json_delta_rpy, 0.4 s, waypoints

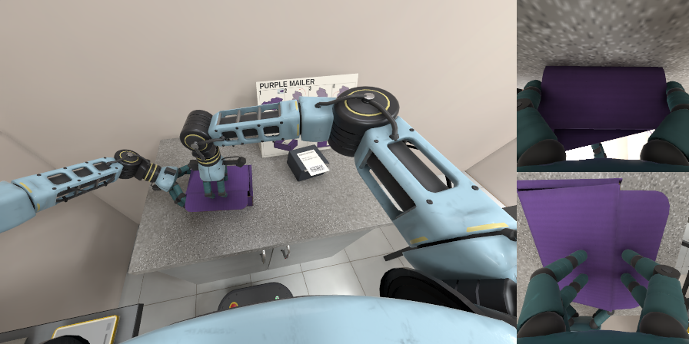R 442 62 114, 4 -1 -100, -99 10 -4, 44, tips 19 -28 131, 19 32 132, -19 34 132, -19 -29 131. L 498 155 37, -8 -76 -65, 99 -10 0, 112, tips 19 82 121, 19 -80 122, -19 -88 117, -19 93 114. Base. Camera 125 -11 570, 60 -10 -79, -16 -99 0

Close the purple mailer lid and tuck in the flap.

{"right": {"position": {"x": -13.9, "y": 1.9, "z": 69.1}, "rotation": {"roll": -2.5, "pitch": -23.6, "yaw": 0.5}, "grip": 0.40, "thumb": {"thumb_x": 0.0, "thumb_y": -2.9, "thumb_z": 0.0}, "index": {"index_x": 0.0, "index_y": -1.5, "index_z": -1.0}, "middle": {"middle_x": 0.0, "middle_y": -2.1, "middle_z": 0.0}, "ring": {"ring_x": 0.0, "ring_y": -1.8, "ring_z": 0.0}}, "left": {"position": {"x": 0.3, "y": 0.0, "z": -5.7}, "rotation": {"roll": -0.4, "pitch": 0.2, "yaw": 0.3}, "thumb": {"thumb_x": -0.1, "thumb_y": -4.5, "thumb_z": 3.0}, "index": {"index_x": 0.0, "index_y": 6.3, "index_z": 3.8}, "middle": {"middle_x": 0.0, "middle_y": 6.8, "middle_z": 5.2}, "ring": {"ring_x": 0.0, "ring_y": -5.0, "ring_z": 4.2}}, "base": {"forward": 0.2, "left": 0.1, "turn_left": 0.0}}
